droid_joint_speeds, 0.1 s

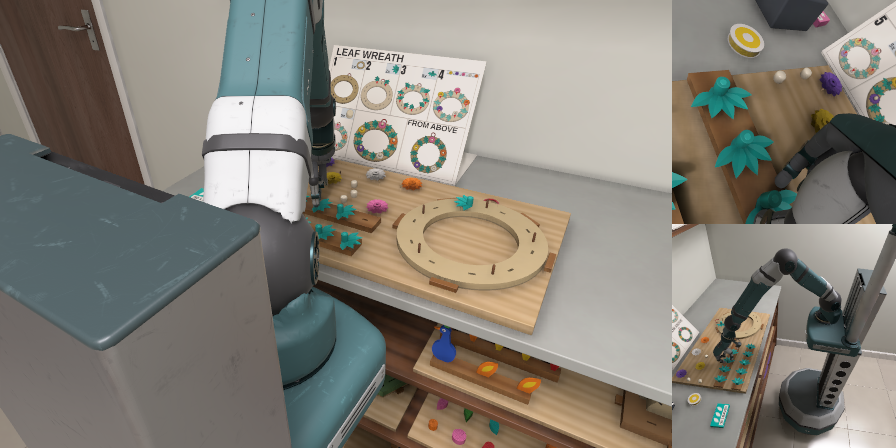R joints -29 43 100 13 0, 546 283 54, -21 -11 -97, 85 46 -24, 14, tips 15 26 124, 15 67 125, 7 43 74. Torso joints 642. Base. Camera -195 -259 595, 69 46 -56, 54 -84 -3

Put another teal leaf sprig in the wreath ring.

[0.00, 0.00, 0.00, 0.00, 0.00, 0.89, -0.002, 0.040, 0.000, -0.003, -0.066, 0.002, 0.000, 0.000, 0.000, 0.000, 0.000, 0.000, 0.00]
